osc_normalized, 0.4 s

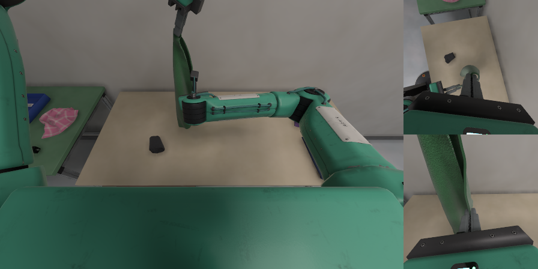R 588 31 1145, 88 4 -48, 11 -99 12, 3. L 653 78 1359, 16 40 -90, 92 -38 -1, 3. Base. Head 0 57. Camera 127 0 1549, 54 0 -84, 0 -100 0

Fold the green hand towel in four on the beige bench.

[-0.147, -0.199, 0.154, 0.036, 0.141, 0.147, 1.00, -0.115, 0.047, 0.002, 0.003, 0.013, -0.402, 0.95, 0.000, 0.000, 0.000, 0.000, 0.000]
